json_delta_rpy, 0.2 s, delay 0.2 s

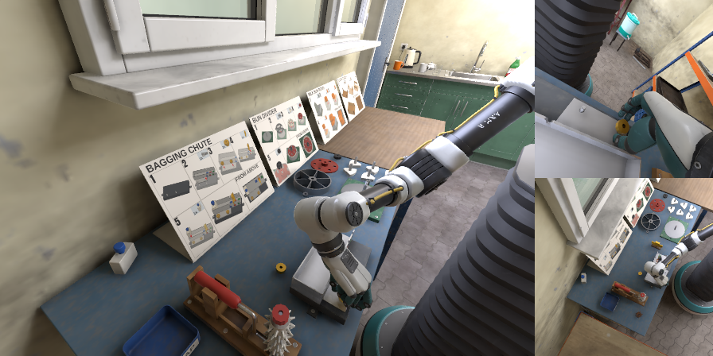R 429 -314 52, 1 -1 -100, -14 99 -1, 33, tips 15 24 125, 24 72 126, 6 72 126, -10 40 66, -22 39 60. Base. Camera 798 -218 586, -59 -59 -55, -73 69 4

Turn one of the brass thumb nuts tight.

{"arm": {"position": {"x": 0.8, "y": 0.2, "z": -0.1}, "rotation": {"roll": 0.4, "pitch": -0.1, "yaw": -0.3}, "grip": 0.21, "thumb": {"thumb_x": -0.6, "thumb_y": 0.1, "thumb_z": -0.6}, "index": {"index_x": 0.0, "index_y": 0.8, "index_z": -0.9}}}
